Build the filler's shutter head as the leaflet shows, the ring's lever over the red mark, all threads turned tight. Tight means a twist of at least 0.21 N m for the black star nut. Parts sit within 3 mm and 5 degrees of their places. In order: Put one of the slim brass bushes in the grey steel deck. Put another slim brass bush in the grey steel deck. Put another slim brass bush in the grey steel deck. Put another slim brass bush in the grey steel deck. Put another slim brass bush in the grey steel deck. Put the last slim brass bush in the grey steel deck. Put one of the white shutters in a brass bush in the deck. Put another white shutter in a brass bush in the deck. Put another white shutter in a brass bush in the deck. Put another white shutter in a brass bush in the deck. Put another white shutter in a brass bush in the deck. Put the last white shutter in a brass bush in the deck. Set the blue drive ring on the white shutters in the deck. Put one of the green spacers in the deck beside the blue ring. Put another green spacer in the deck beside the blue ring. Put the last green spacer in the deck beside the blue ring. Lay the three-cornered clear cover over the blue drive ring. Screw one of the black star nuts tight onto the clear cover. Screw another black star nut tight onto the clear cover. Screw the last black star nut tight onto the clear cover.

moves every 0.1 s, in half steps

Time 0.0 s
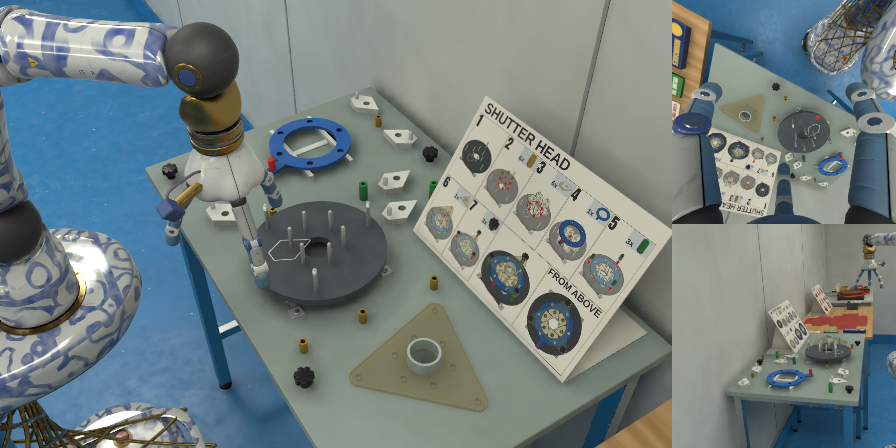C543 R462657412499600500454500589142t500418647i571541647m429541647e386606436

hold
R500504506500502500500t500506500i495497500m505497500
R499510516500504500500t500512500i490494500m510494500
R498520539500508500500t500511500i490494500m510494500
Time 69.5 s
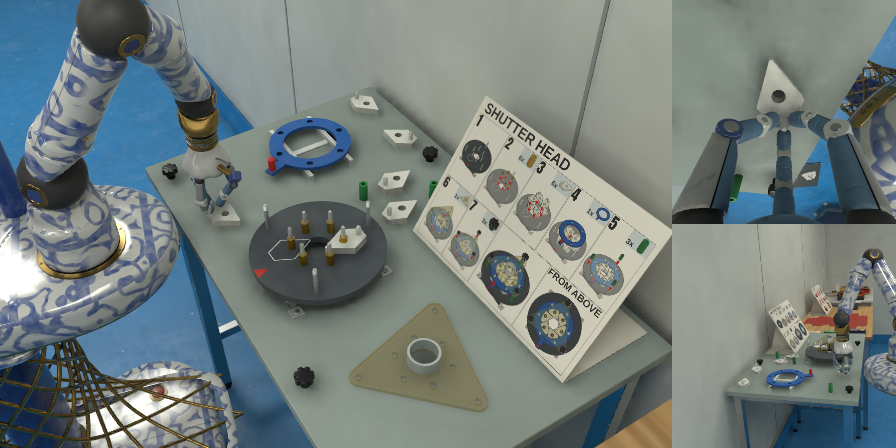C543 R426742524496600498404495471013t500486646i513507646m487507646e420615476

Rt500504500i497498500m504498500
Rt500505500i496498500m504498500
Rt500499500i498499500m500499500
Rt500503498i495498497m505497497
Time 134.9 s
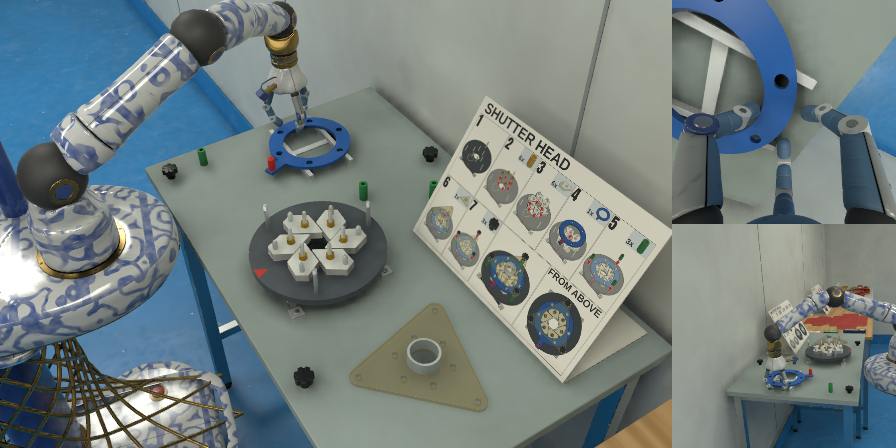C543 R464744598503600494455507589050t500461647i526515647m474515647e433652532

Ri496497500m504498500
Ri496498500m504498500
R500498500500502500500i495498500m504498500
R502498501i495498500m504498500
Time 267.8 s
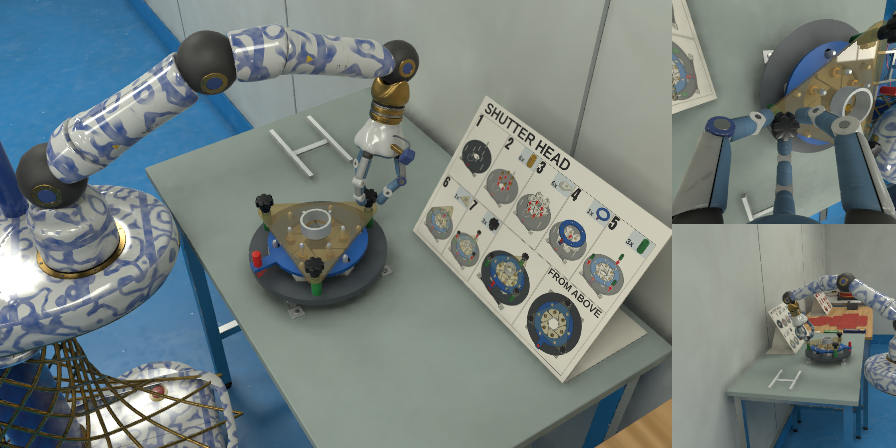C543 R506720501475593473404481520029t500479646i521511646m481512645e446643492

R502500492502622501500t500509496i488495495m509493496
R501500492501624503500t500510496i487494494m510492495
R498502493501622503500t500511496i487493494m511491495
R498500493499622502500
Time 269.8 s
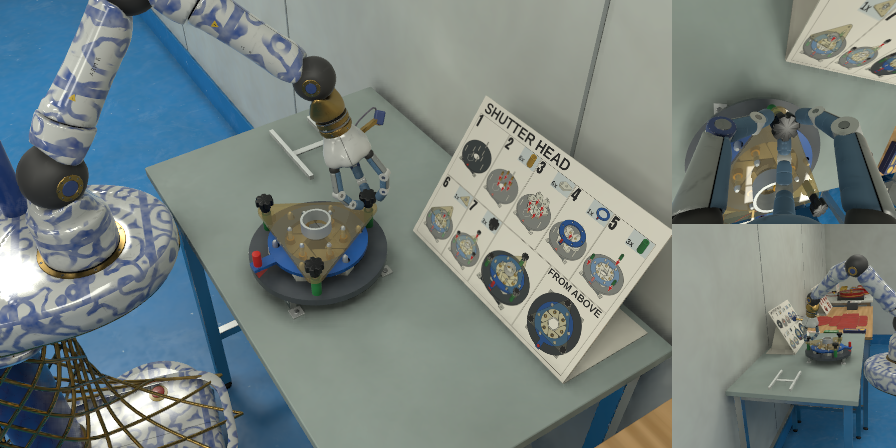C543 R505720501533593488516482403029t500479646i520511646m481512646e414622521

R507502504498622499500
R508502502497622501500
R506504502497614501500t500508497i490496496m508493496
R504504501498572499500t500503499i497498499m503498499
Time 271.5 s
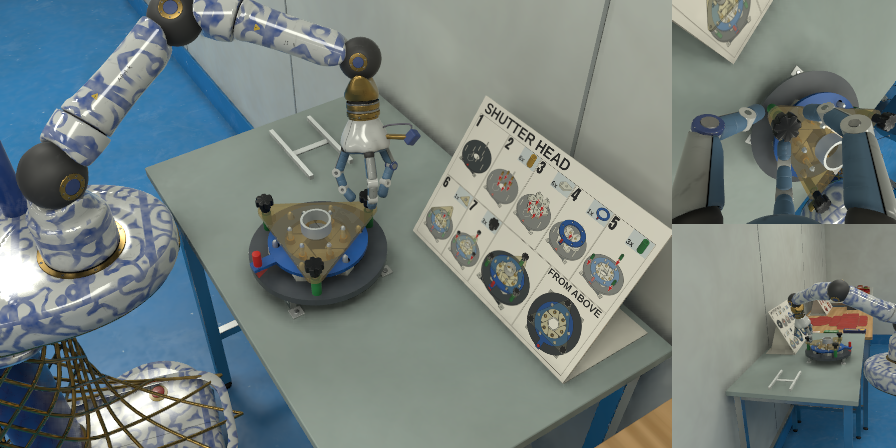C543 R505720502503593464423479440051t500467647i529516647m471517646e424645536

R501500498502448520500
R500500500502412532500
R501498498504394539500
R501496498504390539500
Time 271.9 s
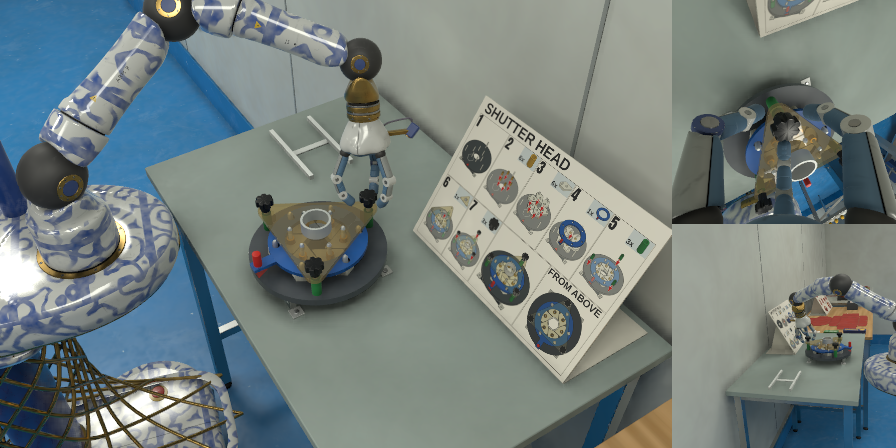C543 R505720501503594467469470410051t500467647i529516647m471517646e425639530

R501498498505388537500
R500498500505388535500
R499498497506388533500
R501498498507386532500
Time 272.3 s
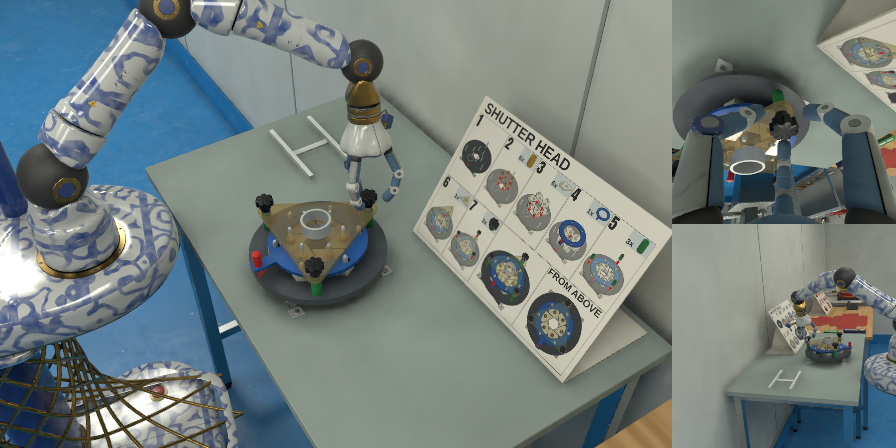C543 R505720501502597474562478424051t500467647i529516647m471517646e427633520

R501498498505388529500
R501498498506388527500
R500498500506386527500
R501498498507384525500
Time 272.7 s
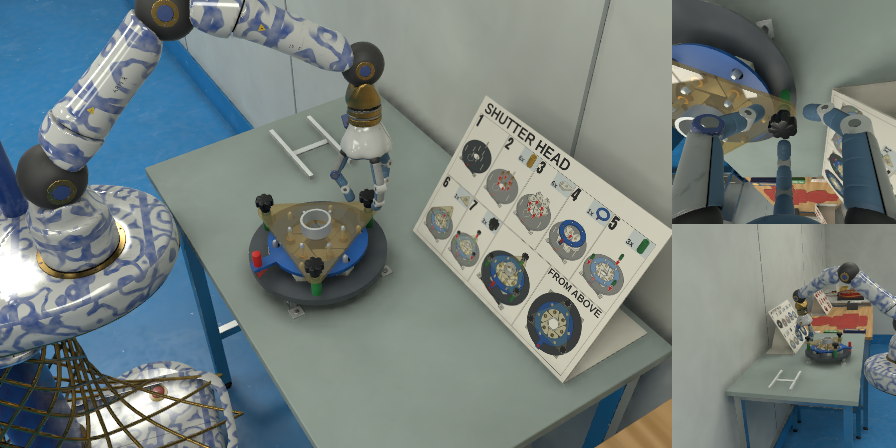C543 R505720501502598480600497496051t500467647i529516647m471517646e429628511

R501498498507384523500e505490464
R499498497506386521500
R498498499506384519500
R499498497507384517500
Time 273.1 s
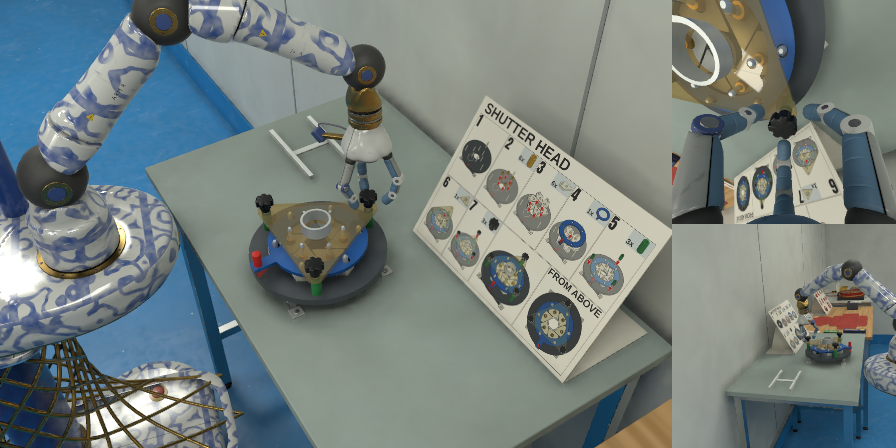C543 R505719501501599486568509572051t500467647i529516647m471517646e430626503

R501500498506384515500
R501500498506384515500
R500498500506384513500
R501498498507382511500t500503500i497499500m502499500
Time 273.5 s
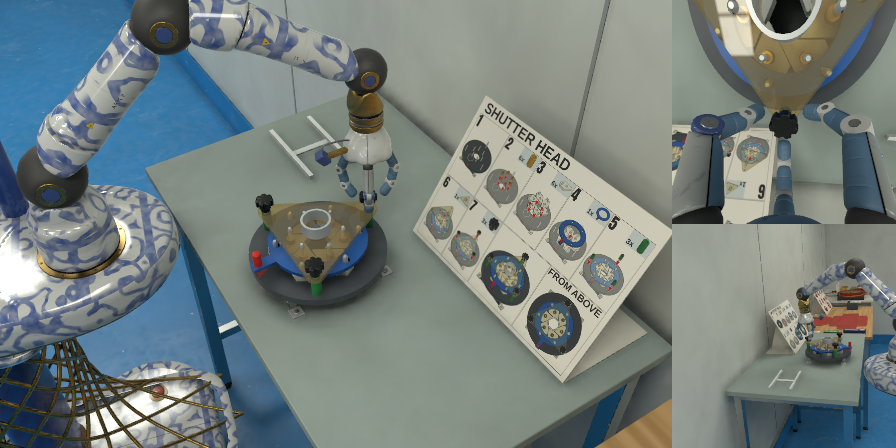C543 R505719501501600492489508599051t500467647i529516647m471517646e431625494

R499498497508382507500t500505500i495498500m504498500
R499498497508384507500t500505500
R501498498507382504500t500505500i496497500m504498500
R500500500508392502500t500505500i496497500m504497500
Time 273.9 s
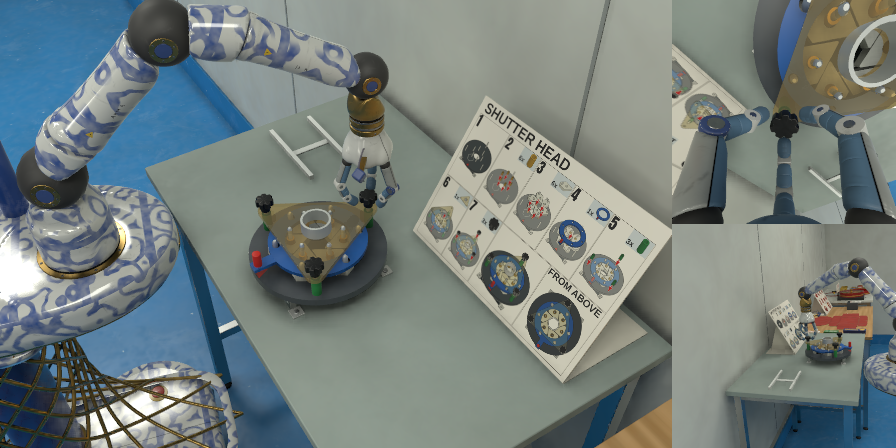C543 R505719501500600498417501557039t500473647i524514647m476514646e432625486

R500500500506430500500t500505500i496497500
Rt500505500i495497500m504497500
R500498500500496500500t500505500i495497500m504498500
Rt500503500i499500500m504498500
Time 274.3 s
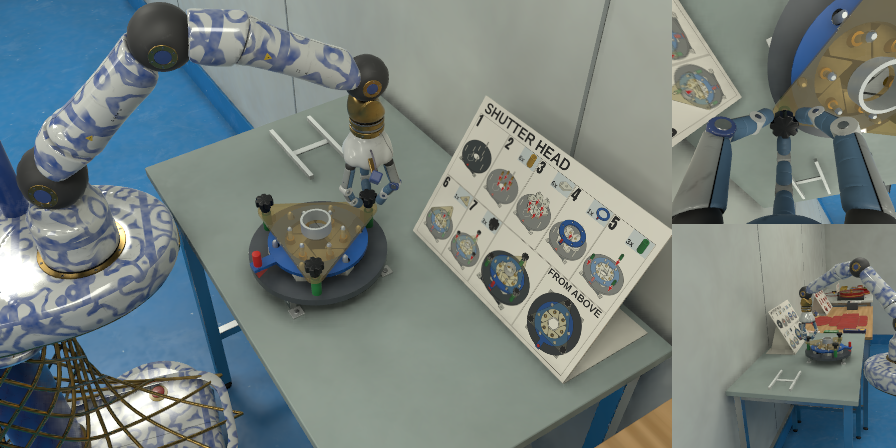C543 R505719501500600500408500538030t500478647i521512648m480512647e433625483

Rt500500499i500500499m504498500
R500500500500508500500t500505498i493496497m504497498
R500500500500550500500t500509497i488493495m508495496
R500500500500594500500t500510497i487493495m509495496
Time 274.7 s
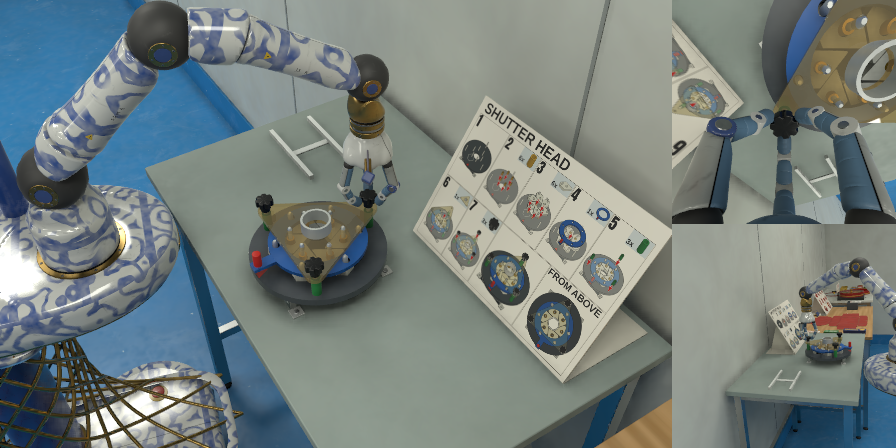C543 R505719501500600500420500559028t500479647i520511647m481511646e433625484

R500500500500616500500t500509496m509494495
R500500500500622500500t500510496i486492494m510493495e495498534
R500500500502622501500t500511495i485492493m511492494
R499500502502622501500i484491493m512492494
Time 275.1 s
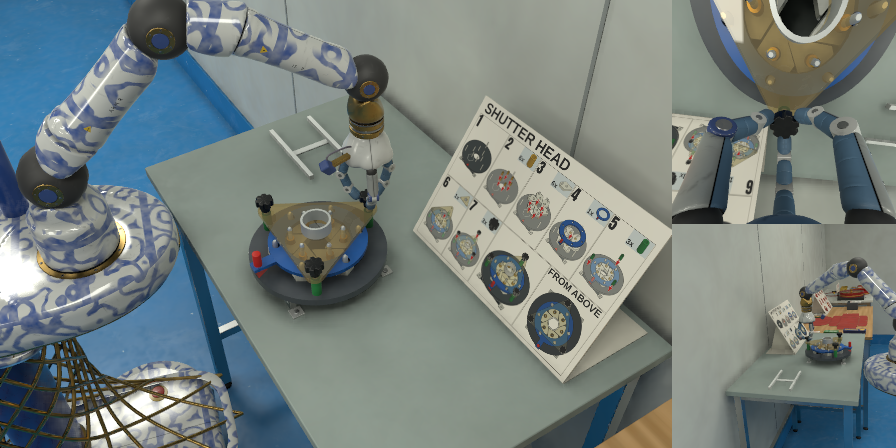C543 R505719501500600500495500600027t500479647i520511647m481511646e431624490

R499500502500620500500
R499500502499622502500
R500500500502620501500t500512495i485492493
R502500501500620500500
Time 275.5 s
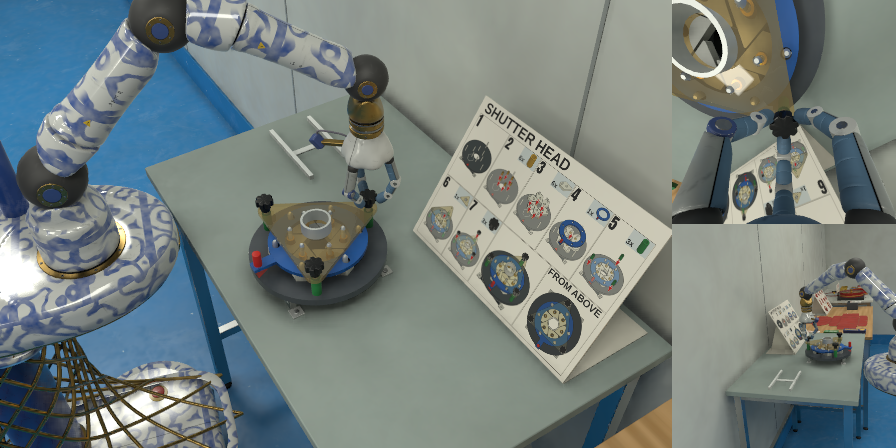C543 R505719501500600500567500575027t500479647i519511647m481511646e431625495

R500500500500622500500
R502500501500622500500
R500500500500620500500
R500500500500620500500e497508535
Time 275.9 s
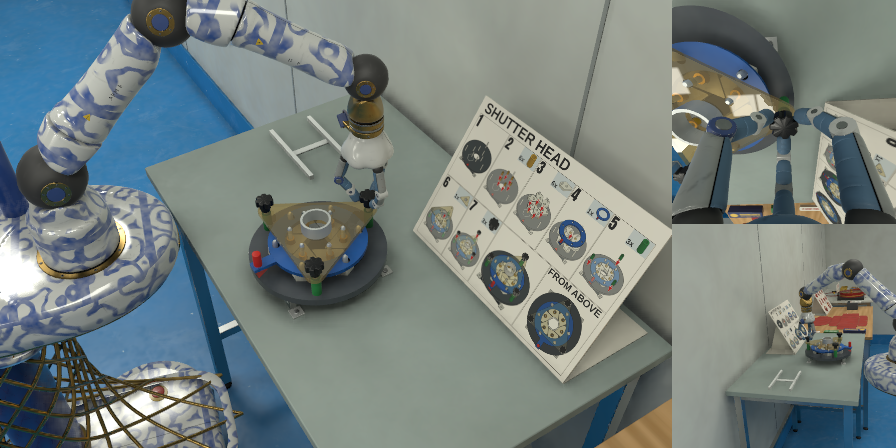C543 R505719501500600500599500484027t500479647i519511647m481511646e430626501

R500500500500622500500
R502500501500622500500
R500500500500622500500
R500500500500620500500
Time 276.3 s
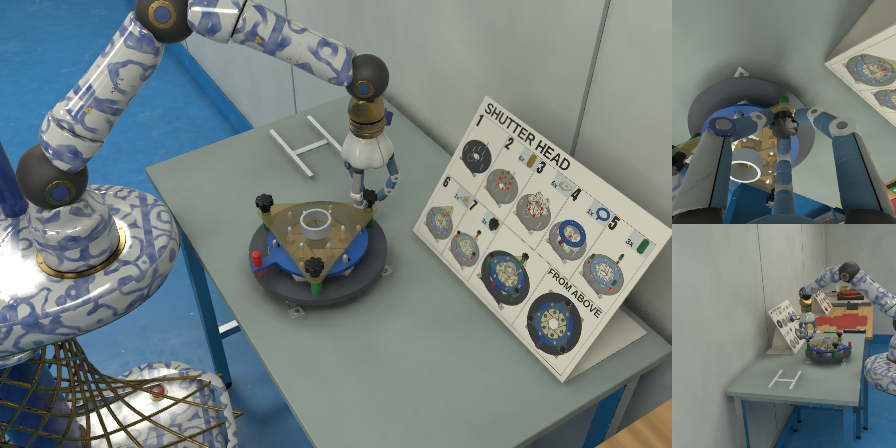C543 R505719501499600500549500413027t500479647i519511647m481511646e430628508

R500500500500620500500
R500500500500620500500
R500500500500622500500
R500500500500622500500e497520535
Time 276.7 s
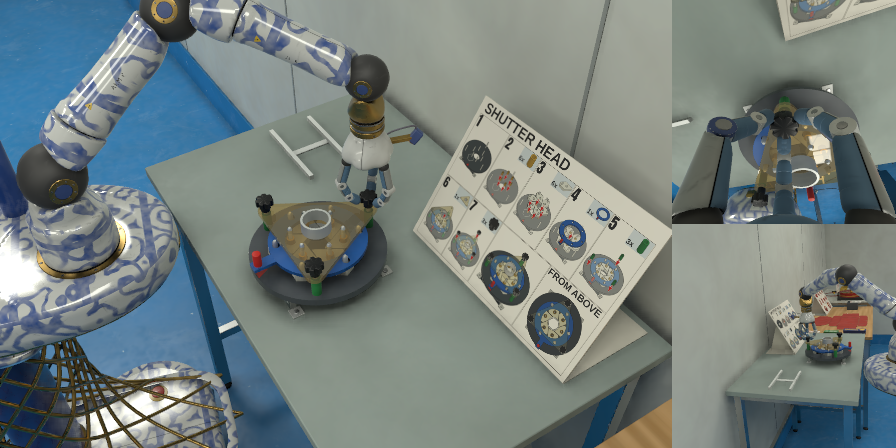C543 R505719501500600500463500407027t500479647i519511647m481511646e429631514

R500502500500620500500
R500502500500622500500
R500500500500622500500
R500502500500612500500t500509497i489494495m509493496
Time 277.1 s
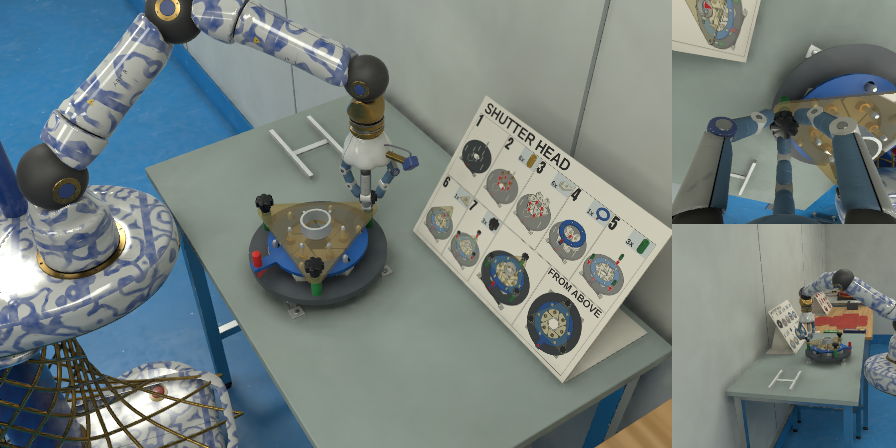C543 R505719501500600500405500470027t500479647i519511647m481511646e429635520

R500502500500564500500t500503499i496498499m503498499
R498500499499508502500t500499500i501500500m499500500
R500502500499450502500t500499500i501501500m499501500
R500502500500406500500t500499500i501501500m499501500
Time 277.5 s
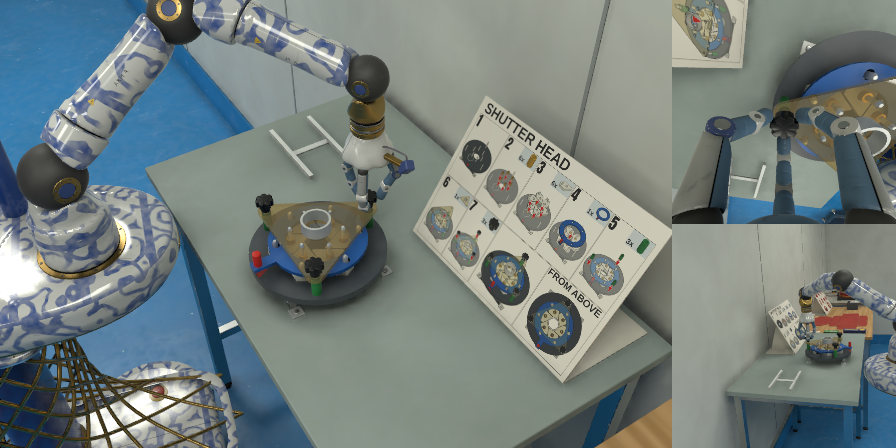C543 R505720501500600500407500464031t500477647i521512647m479512646e429636521

R500500500500386500500t500498500i502501500m498502500
R500498500500384500500t500494500i505502500m495503500e499482479
R500498500501386498500t500493499i506503499m494503500
R500498500501386498500
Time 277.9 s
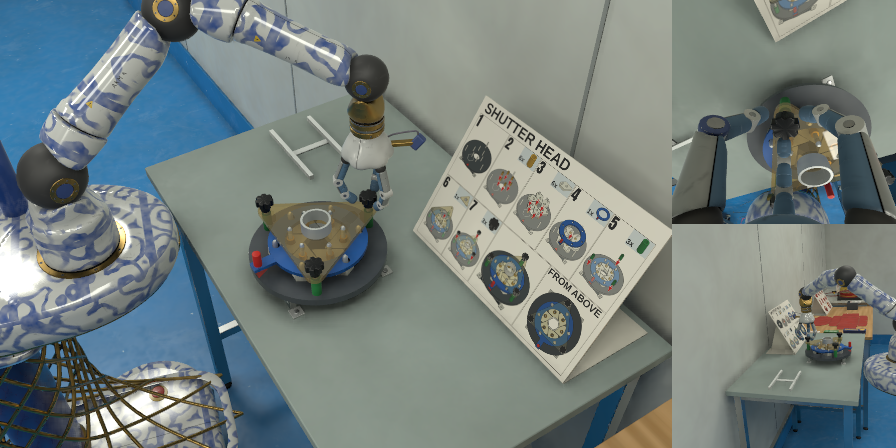C543 R505720501500600500466500406043t500471647i526514647m475515647e429632516

R499498497500384500500
R500498500500384500500t500499500i501501500
R500500500500386500500
R500500500500384500500
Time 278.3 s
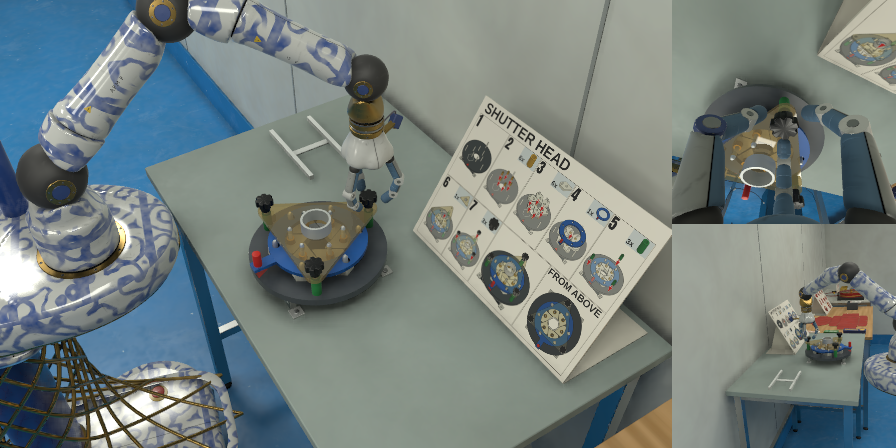C543 R505720501500600500548500412046t500469646i527516646m473515647e429628509

R501500498500384500500
R500498500500384500500
R500498500500386500500
R500498500500386500500e500494479
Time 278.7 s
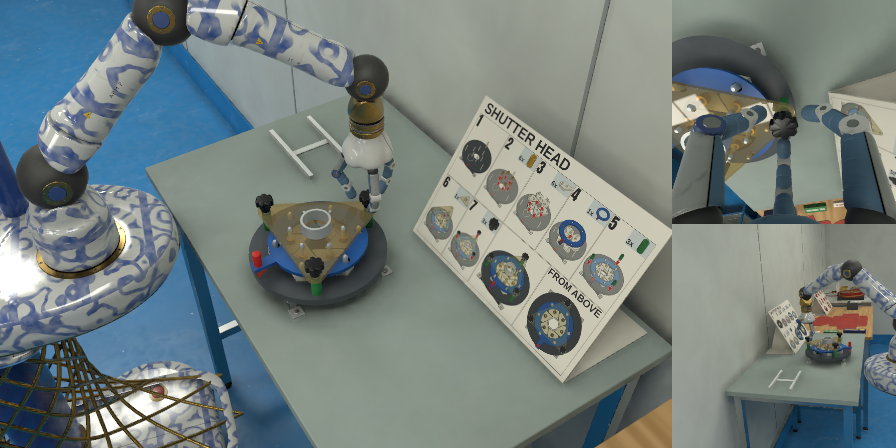C543 R505719501500600500595500469046t500469646i527516646m473515647e430626503

R500500500500386500500
R500500500500384500500
R500500500500384500500
R500500500500384500500
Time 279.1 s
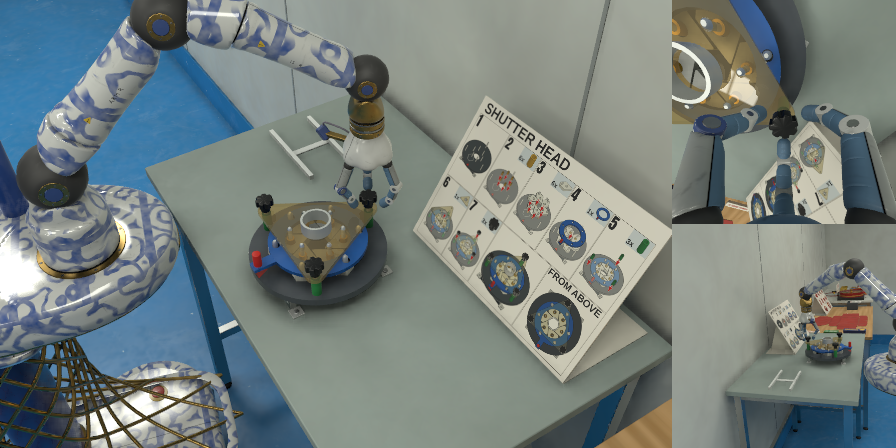C543 R505720501500600500580500560046t500469646i527516646m473515647e431625498

R500498500500384500500
R500498500500386500500
R500500500500386500500
R500500500500386500500t500502500i498499500m502499500
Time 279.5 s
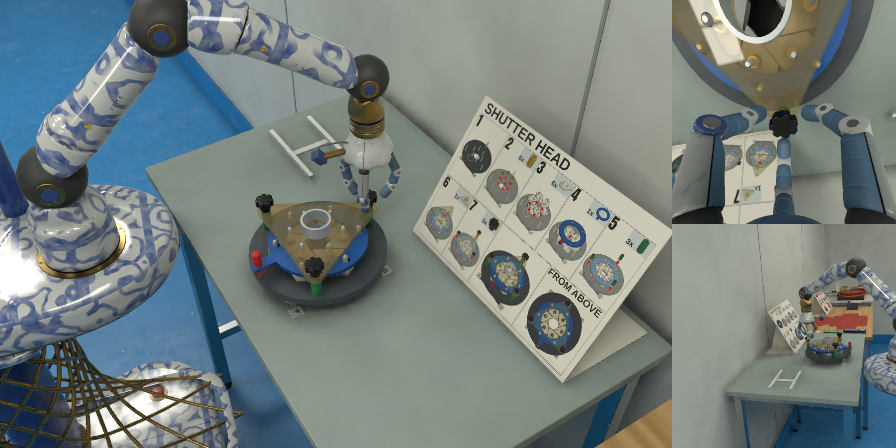C543 R505719501500600500519500598046t500469646i527516646m473515647e431625492

R500500500501384498500t500504500i496498500m504498500
R500498500501384498500t500504500i496498500m504498500
R500498500500384500500t500504500i496498500m504498500
R500500500498392499500t500504500i496498500m504498500
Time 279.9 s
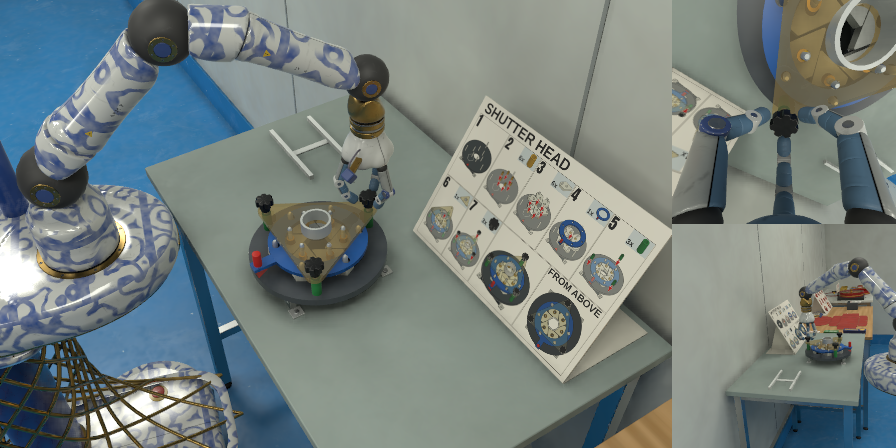C543 R505719501500600500438500579037t500474646i523514646m477513647e432625486

R500500500500432500500t500504500i496497500m504498500e501500492
Rt500504500i496497500m504497500
R500500500500496500500t500504500i496497500m504497500
Rt500499500i500500499m502499500
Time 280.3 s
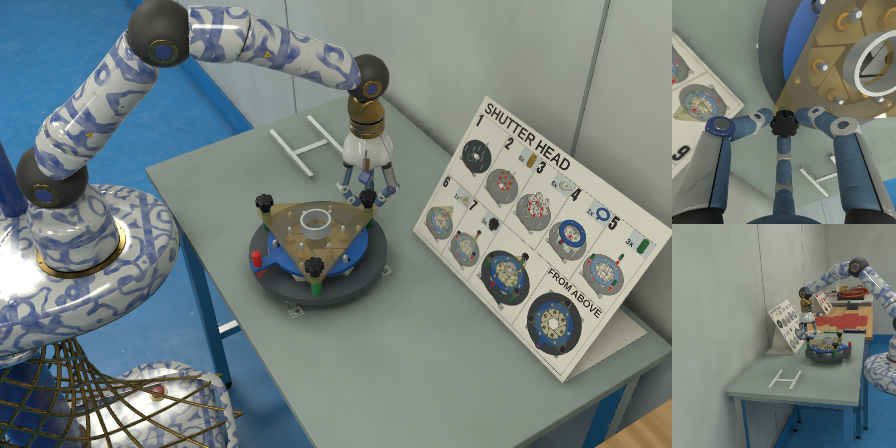C543 R505719501500600500417500556030t500477647i520512647m481511647e433625485

Rt500504498i494496497m505497497
R500500500500510500500t500508497i490494495m510495495
R500500500500550500500t500508497i489494495
R500500500500594500500m509495496
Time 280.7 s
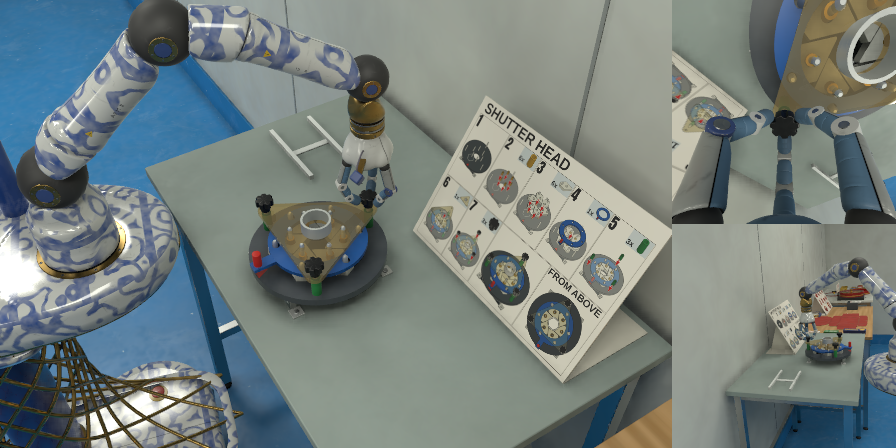C543 R505720501500600500427500568028t500478646i520511646m482511646e432625486

R500500500500616500500t500507497i489494495m509493495
R500500500500620500500t500509497i487494495m511493495
R500500500500620500500t500510496i486493494m512492494
R500500500500620500500i485493494
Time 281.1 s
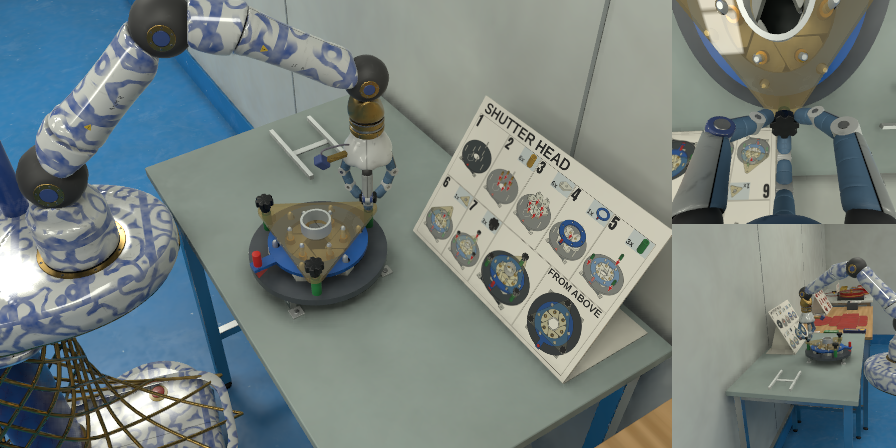C543 R505720501500600500516500599027t500478646i520511646m482511646e431624491

R500500500502622501500
R500500500502622501500
R500500500500620500500
R499500502500620500500
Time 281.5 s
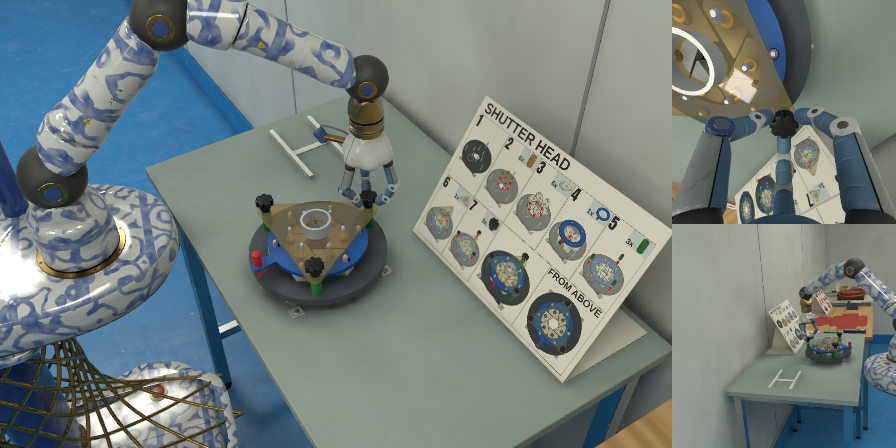C543 R505720501500600500581500559027t500478646i519511646m482510646e431625497

R499500502500620500500
R500500500500622500500e497510535
R500500500500622500500
R500500500500622500500
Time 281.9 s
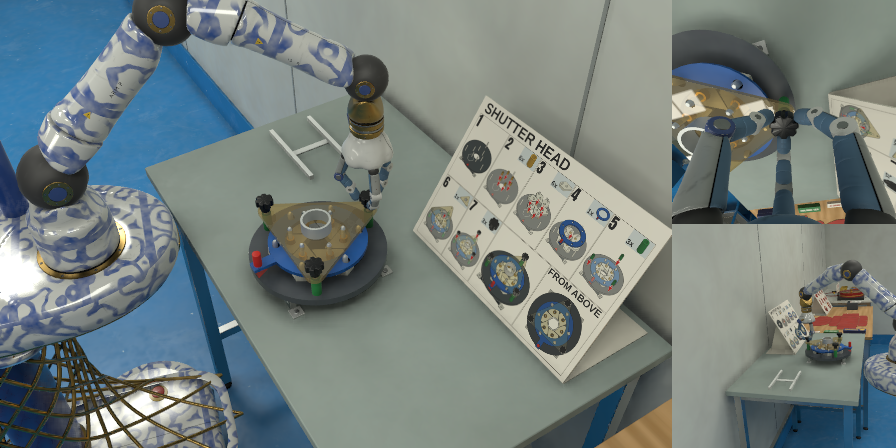C543 R505720501500600500596500474027t500478646i519511646m481510646e430626503

R500500500502620501500
R500500500500620500500
R500500500500622500500
R500500500500622500500
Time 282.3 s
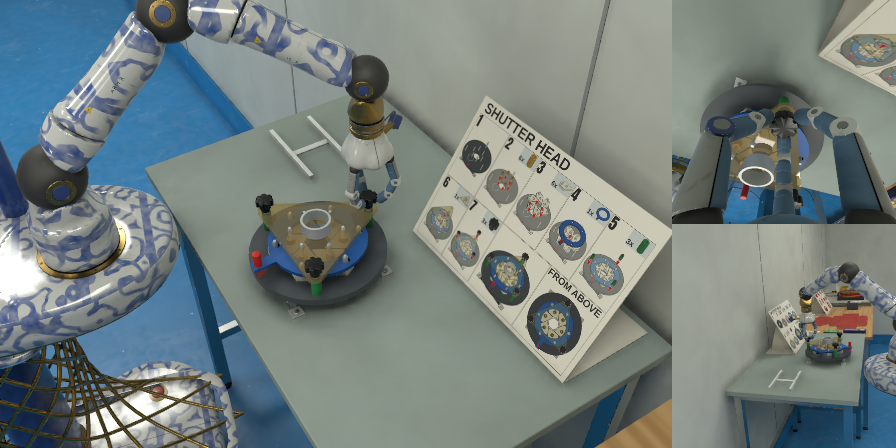C543 R505720501500600500540500408027t500478646i519511646m481510646e430628509

R500500500500620500500
R500500500500620500500e499518535
R500500500500620500500
R500502500500622500500
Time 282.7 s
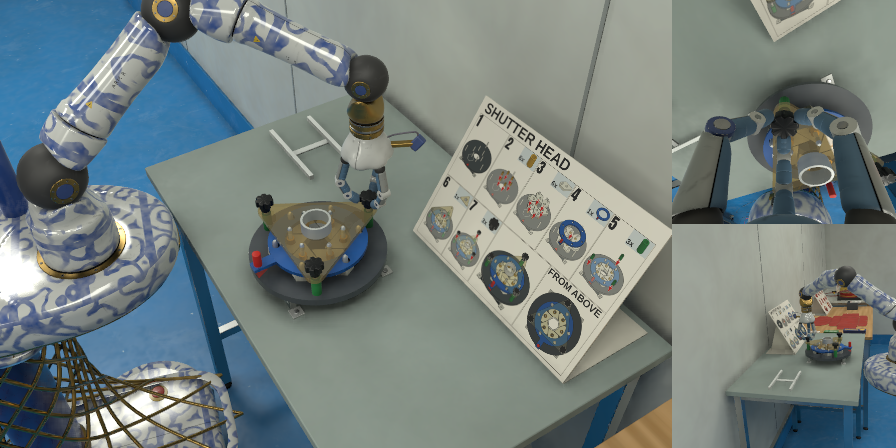C543 R505720501500600500444500417027t500478646i519511646m482511646e429632516

R500502500500620500500
R500500500500620500500
R500502500500620500500
R500502500500612500500t500508497i490495496m510494496
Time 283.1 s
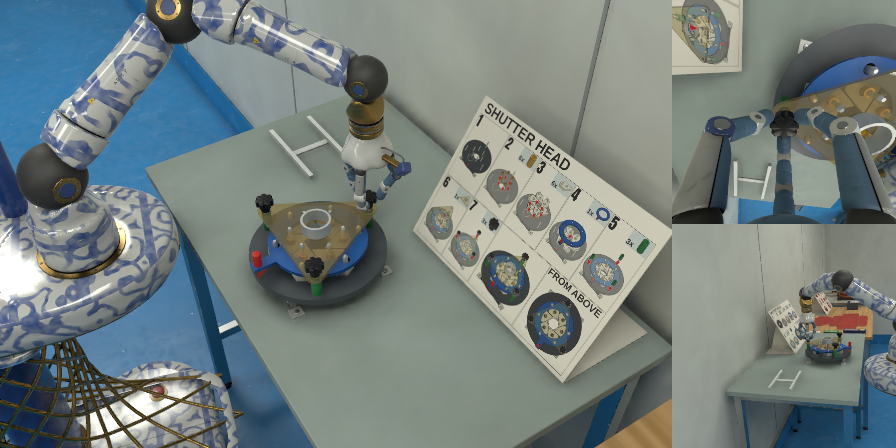C543 R505720501500600500402500479027t500478646i519511646m482511646e429636521

R500502500499566502500t500503499i496498499m503498499
R500502500499510502500t500499500i500501500m499500500
R500502500500448500500t500499500i501501500m499501500
R500502500500404500500t500498500i501501500m499501500e499486483
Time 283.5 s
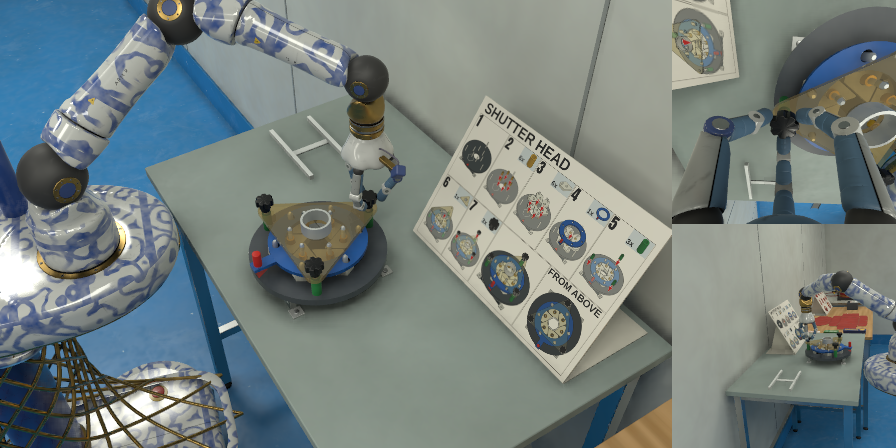C543 R505720501500600500401500483031t500477647i521512647m480511647e429637522

R501500498500384500500t500498500i502500500m498501500
R500498500500380500500t500494500i505502500m495503500
R501498498500380500500t500494500i506503500m494504500
R500498500500380500500
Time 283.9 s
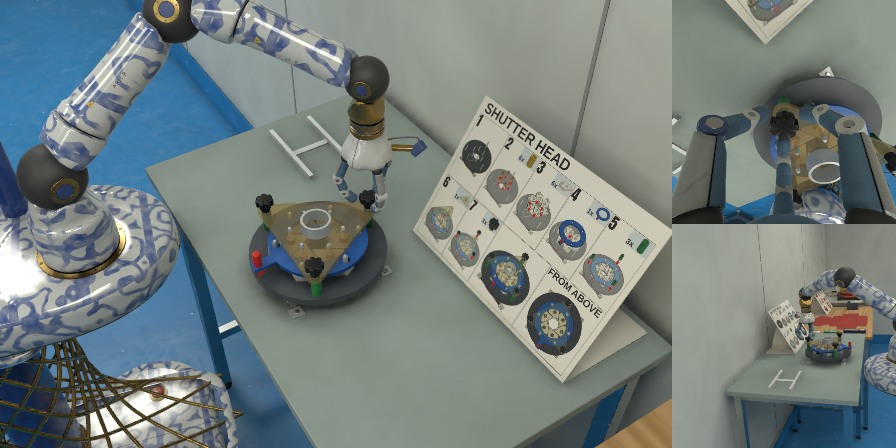C543 R505720501499600500441500419041t500471647i525514647m476514647e429633517

R500498500501380498500t500498500
R500498500500380500500
R500498500500380500500
R500500500500380500500e502488475
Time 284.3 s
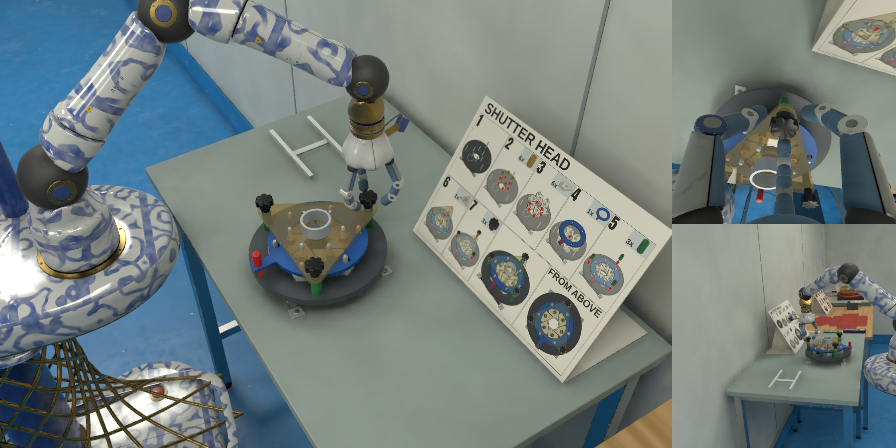C543 R505720501500600500536500407046t500469647i527515647m473516647e430629510

R500500500500382500500
R500500500500382500500
R501498498500380500500
R498498499500380500500
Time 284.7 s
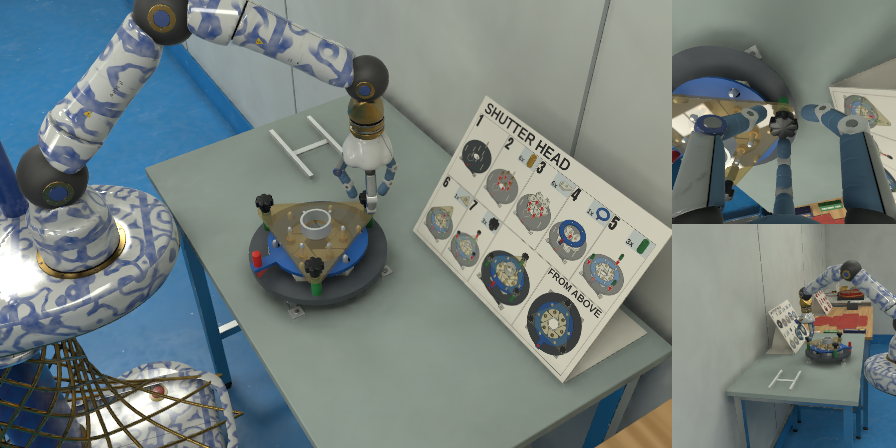C543 R505720501500600500595500468046t500469647i527515647m473516647e430627504

R500498500500380500500
R500500500500380500500
R500500500500382500500
R500500500500382500500
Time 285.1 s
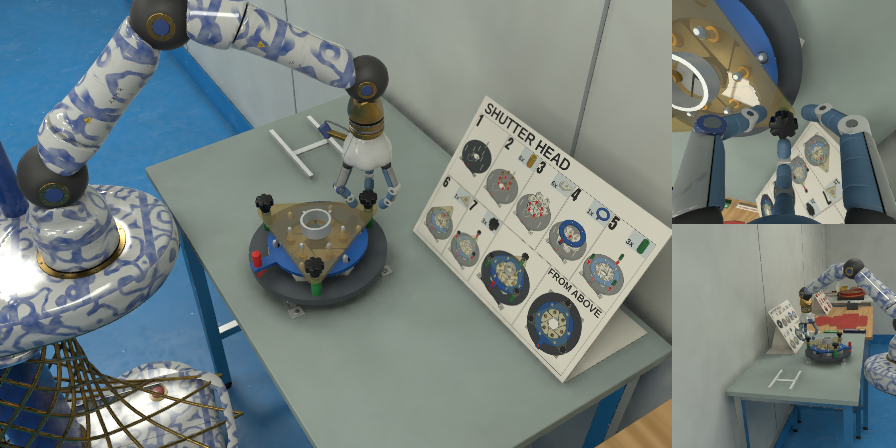C543 R505720501500600500590500543046t500469647i527515647m473516647e431625498

R500498500500380500500
R500498500500380500500e502498480
R500500500500382500500
R500500500500380500500t500503500i496498500m502498500
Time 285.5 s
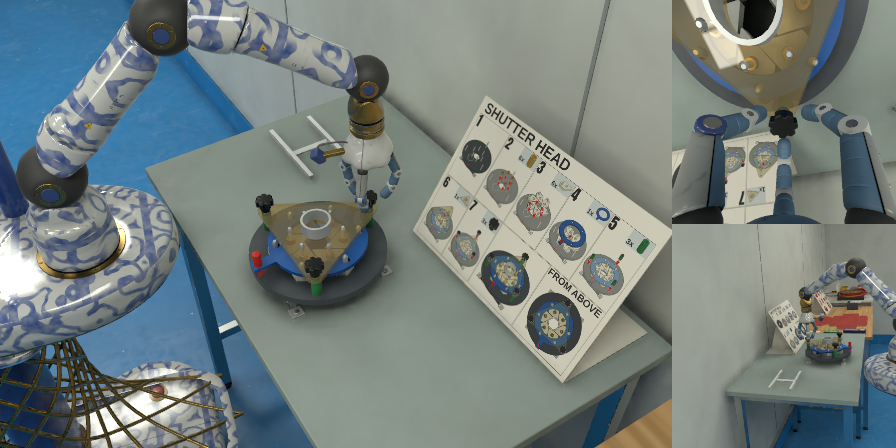C543 R505720501500600500514500599046t500469647i527515647m473516647e431625493

R501500498500380500500t500505500i495497500m504497500
R500498500501380498500t500505500i495497500m504497500
R500500500501382498500t500505500i494497500m505498500
R500500500498390499500t500505500i494497500m505498500
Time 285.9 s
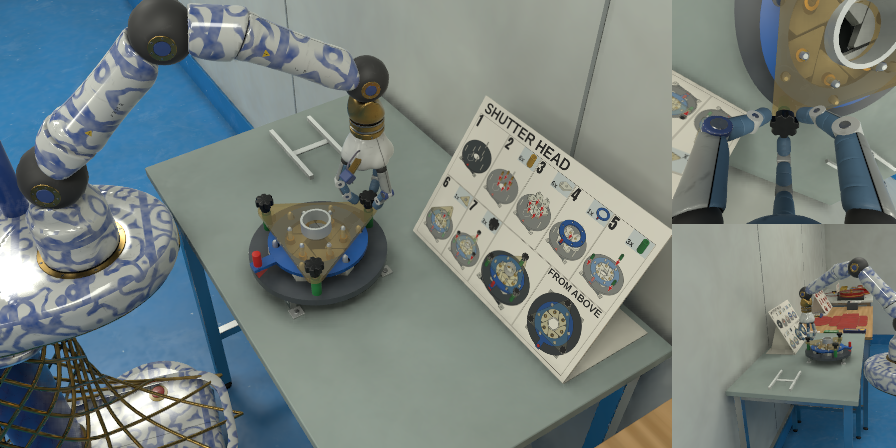C543 R505720501500600500433500574033t500476647i521512647m478513647e432625486

R500500500498430499500t500505500i494497499m505498500
Rt500505500i499499499m505497500
R500500500500496500500t500501499i497497498m501499499
R500500500t500505498i492493497m506496497
Rt500508496i487491494m510494495
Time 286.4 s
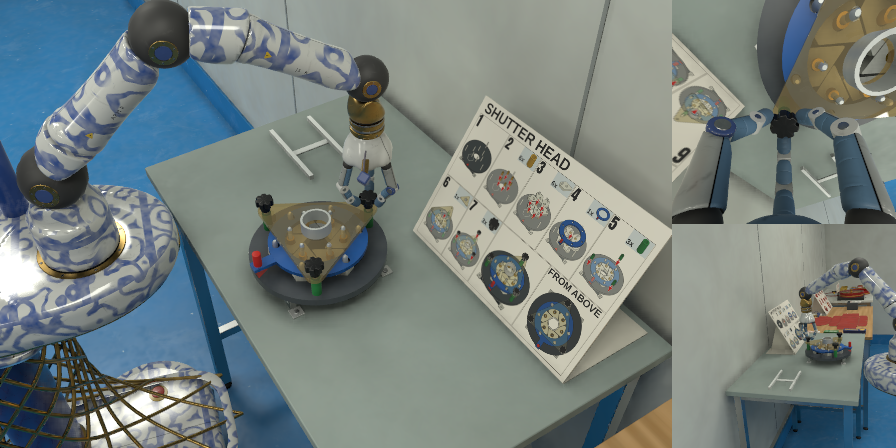C543 R505720501500600500418500558030t500478647i519513647m480511647e433625485

R500498500500508500500i488491495
R500498500500550500500i489492495
R500500500502594501500t500508497
R500500500502616501500i488492494m510494495
